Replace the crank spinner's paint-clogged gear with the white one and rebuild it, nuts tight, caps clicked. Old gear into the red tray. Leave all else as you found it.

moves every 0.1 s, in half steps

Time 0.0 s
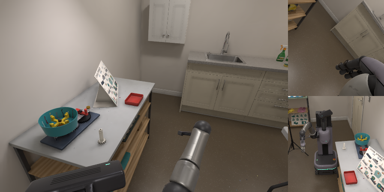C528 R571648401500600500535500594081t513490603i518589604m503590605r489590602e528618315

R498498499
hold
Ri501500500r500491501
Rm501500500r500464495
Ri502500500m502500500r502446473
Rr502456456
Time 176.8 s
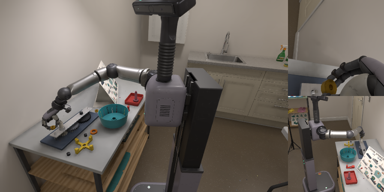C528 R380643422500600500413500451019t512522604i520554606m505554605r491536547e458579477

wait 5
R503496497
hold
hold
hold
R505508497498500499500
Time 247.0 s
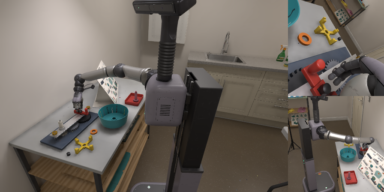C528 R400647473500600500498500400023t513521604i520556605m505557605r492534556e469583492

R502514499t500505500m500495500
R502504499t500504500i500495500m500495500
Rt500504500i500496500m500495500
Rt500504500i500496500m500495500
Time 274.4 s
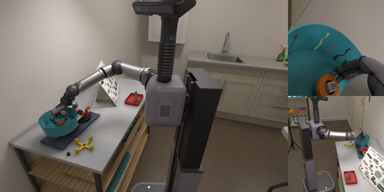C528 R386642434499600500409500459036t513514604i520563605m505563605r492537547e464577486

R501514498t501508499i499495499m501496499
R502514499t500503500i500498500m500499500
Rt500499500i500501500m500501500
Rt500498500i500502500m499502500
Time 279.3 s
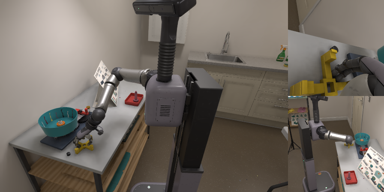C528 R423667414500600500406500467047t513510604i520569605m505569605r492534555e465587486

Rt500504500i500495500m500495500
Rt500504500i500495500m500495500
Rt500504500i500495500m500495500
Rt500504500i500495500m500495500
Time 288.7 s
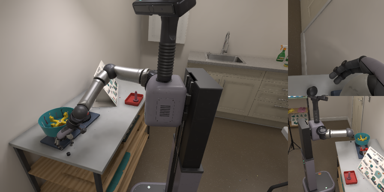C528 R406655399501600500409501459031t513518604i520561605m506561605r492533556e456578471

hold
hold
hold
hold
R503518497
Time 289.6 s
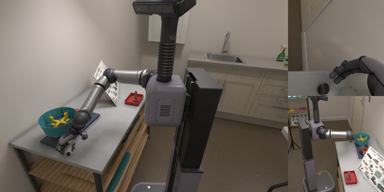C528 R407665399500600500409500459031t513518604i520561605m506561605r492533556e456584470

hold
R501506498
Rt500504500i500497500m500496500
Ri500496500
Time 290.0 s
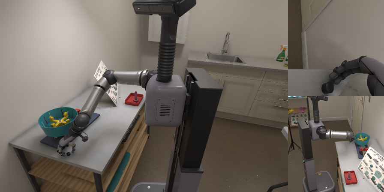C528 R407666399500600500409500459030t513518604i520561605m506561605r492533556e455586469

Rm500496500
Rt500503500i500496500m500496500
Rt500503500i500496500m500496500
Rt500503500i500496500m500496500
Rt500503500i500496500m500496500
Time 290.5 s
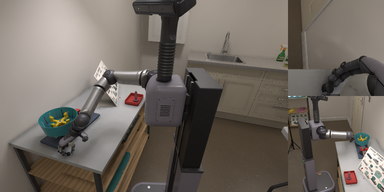C528 R407666399500600500409500459018t513523604i520554605m505554605r492533556e455586469

Rt500503500i500496500m500496500
Rt500503500i500496500m500496500
Rt500499500i500496500m500495500
Rt500502500i500499500m500499500
Rt500508498i499498499m500498499r500500499
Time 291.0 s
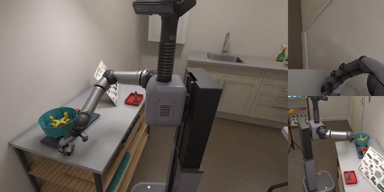C528 R407666399500600500409500459014t513524605i520550605m506550605r492533556e455586469

Rt501514496i499496498m499497498r500500497
Rt501515495i499495498m499495497
Ri499493498m499493497
Rt501513496m500493497r500500498
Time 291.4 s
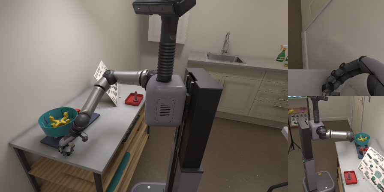C528 R407666399500600500409500459011t513527604i520551605m505550605r492534553e455586469

Rr500500498
Rr500500498
hold
Rr500500498
hold
R502482499
R502454499r500501498
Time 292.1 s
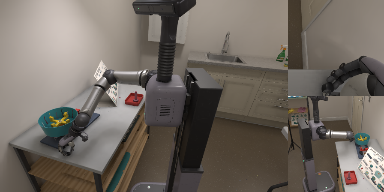C528 R407665399500600500409500459011t513527604i520551605m505550605r492534549e455586469

R501418498
R501388498
R499370502
R495364509i499493497r499501499e517422526
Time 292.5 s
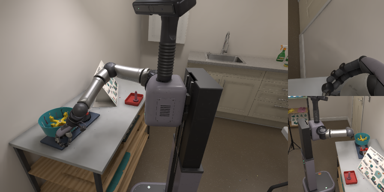C528 R406648399499600500409499459011t513527604i520551605m505550605r492535548e456576472

R486368525e524430532
R474376545e530442540
R462392566e533456545
R448412585
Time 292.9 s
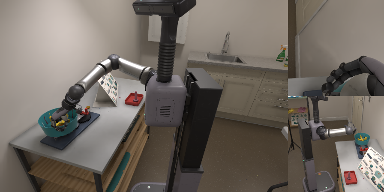C528 R402628407500600500409500459011t513527604i520550605m505550605r491535547e461565478

R440434599
R435450608
R435474608
R436504604e513526527
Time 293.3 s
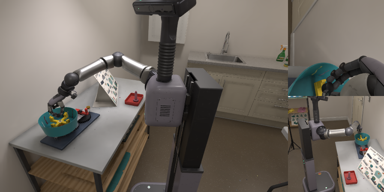C528 R391621424500600500409500459011t513527604i520550605m505550605r491535547e466563485

R448536585e505538518
R467560555
R486558527
R496540507
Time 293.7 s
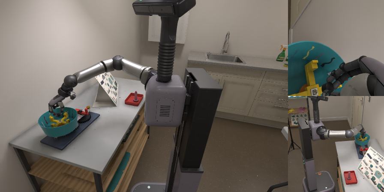C528 R386628434500600500409500459011t513527604i520550605m505550605r491535547e466569487

R500516500
hold
hold
hold
R503506497
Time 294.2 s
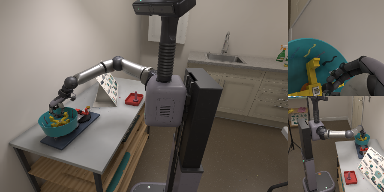C528 R385631434500600500409500459011t513527604i520550605m505550605r491535547e466570487

R506512495502500499500
R506518493
R506520495
R501518496
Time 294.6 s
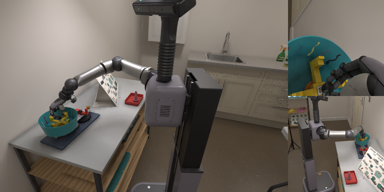C528 R386634434501600501409501459011t513527604i520550605m505550605r491535547e465571487

R498514499
R496510501
R496508501
R499508498
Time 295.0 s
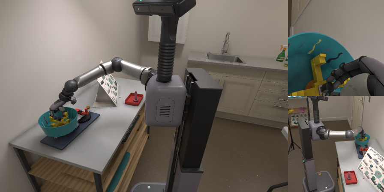C528 R385636434501600501409501459011t513527604i520550605m505550605r491535547e465572486

R503508497
hold
hold
hold
hold
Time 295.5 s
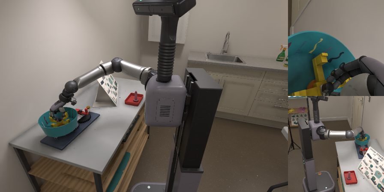C528 R385637434501600501409501459011t513527604i520550605m505550605r491535547e464572486

R502500499t501515495i498492498m500493497r500501500
Rt501512497i498494499m500494498
Rt500504499i500498499m500498499r501500500
R502500499t500499500i500500499m500501500r500499500
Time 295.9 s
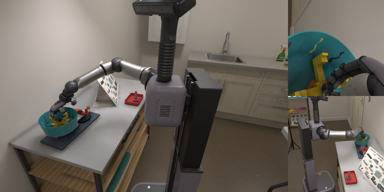C528 R385637434500600501409501459012t513526604i520551605m505550605r491536547e464572486

Rt500498500i501502500m500502500
Rt500497500i500503500m500503500
Rt500497500i500503500m500503500
R501498496
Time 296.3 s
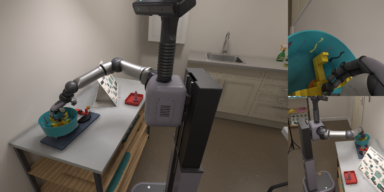C528 R386637434501600501409501459018t513523604i520554605m505554605r491535547e464572486

Ri500502500m500503500r500499502
Ri500502500m500503500r500499504
Rt500499500r501498505
R502496499r501499505
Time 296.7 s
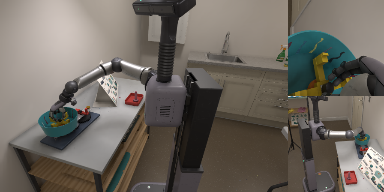C528 R385637434501600501409501459022t513522604i521556605m505557605r491533551e464572486

R502484499r500500505
R502472499498500501500t500504500i499497500m500496500
R502472499t500505500i499496500m500495500
Rm500495500r500500501
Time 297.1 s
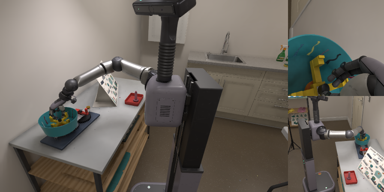C528 R386634434500600500409500459015t513525604i520553605m505553605r491534555e465571486

Rt500504500i500496500m500495500
Rt500503500i500496500m500495500
Rt500503500i500496500m500495500
Rt500504500i500496500m500495500
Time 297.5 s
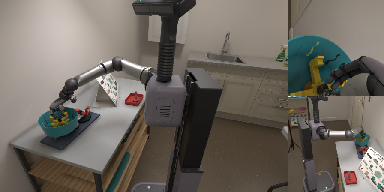C528 R386634434500600500409500459007t513529604i520549605m505548605r491534555e465571487

Rt500504500i500496500m500495500
Rt500504500i500496500m500495500
Rt500504500i500495500
Rt500504500i500495500
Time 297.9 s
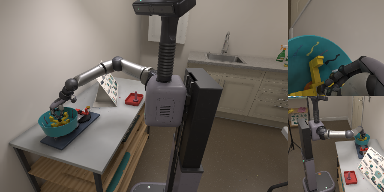C528 R386634434500600500409500459000t513533604i520544605m505543606r491534555e465571487

R501504498i500497500
R501512498t500505498i499498499m500497498
R501518498t501511496i498495498m499494497r500500498
R503518497
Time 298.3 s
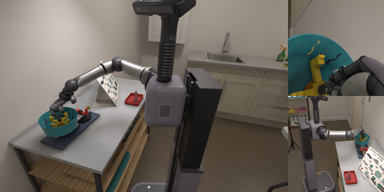C528 R385635434500600500409500459000t513535604i519542605m506542605r491534555e465571486

R502514499t500503499i500499499m500498499r500500497
Rt501506498i500498499m500496499e499512502
R502514501r500500498
Rt501507497i499497499m499497498r500501498
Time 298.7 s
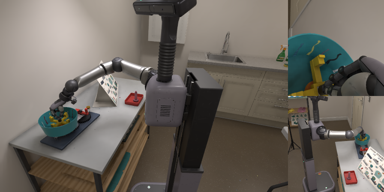C528 R385635434499600499409499459000t513535604i519542605m505540605r491534552e465572487

Rt500507498m499496499
hold
Ri500498499m500496499
hold
R504506499
R504494499
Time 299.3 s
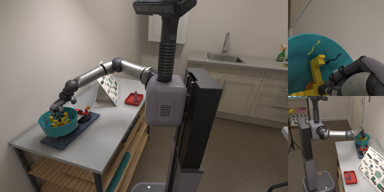C528 R385635434499600500409499459000t513535604i520542605m505540605r491535551e465572487

R504488499t500505498i499499500m500499499r500500501
Rt500496500i501506501m500507500r500499502
Rt500487500i501513501m501516500r500499504
Rt500484500i501515500m501517500r500499504
